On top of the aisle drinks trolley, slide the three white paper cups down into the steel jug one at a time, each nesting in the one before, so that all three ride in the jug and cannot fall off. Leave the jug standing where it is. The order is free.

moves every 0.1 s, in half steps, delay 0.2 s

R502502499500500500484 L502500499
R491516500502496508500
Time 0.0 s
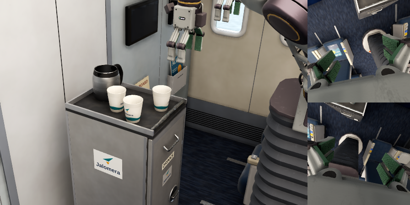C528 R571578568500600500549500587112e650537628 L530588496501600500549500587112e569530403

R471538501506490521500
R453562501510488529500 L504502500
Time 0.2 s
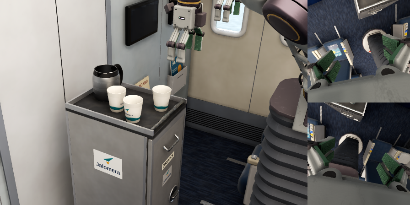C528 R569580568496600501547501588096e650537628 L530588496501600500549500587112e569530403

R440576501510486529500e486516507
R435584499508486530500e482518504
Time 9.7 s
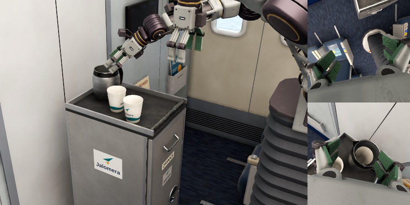C528 R469631580427568509511500599096e604569605 L530588496501600500549500587112e569530403

R565512425
R564514426
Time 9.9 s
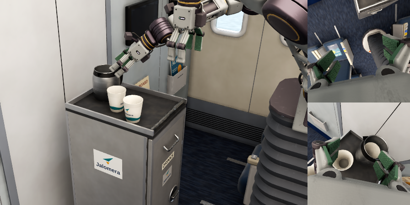C528 R477632570427568509512499599096e606565606 L530588496501600500549500587112e569530403

R564518426
R563518424
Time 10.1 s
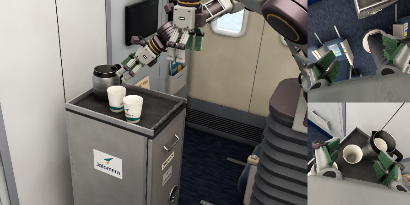C528 R482633564427568509512500599096e606563606 L530588496501600500549500587112e569530403

R562520427
R554518437
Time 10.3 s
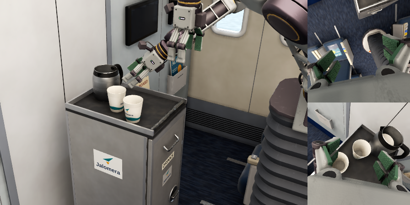C528 R489635555427568509512500599096e607561606 L530588496501600500549500587112e569530403

R544516449
R528510471
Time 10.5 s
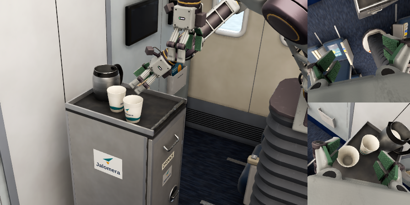C528 R494637548427568509512499599096e606560605 L530588496501600500549500587112e569530403

hold
hold
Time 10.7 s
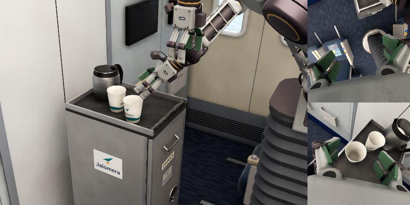C528 R498638544427568509512499599096e606560604 L530588496501600500549500587112e569530403

hold
hold
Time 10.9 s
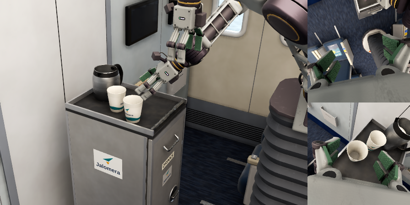C528 R498639544427568509512499599096e606560604 L530588496501600500549500587112e569530403

hold
R478518504
R453538508
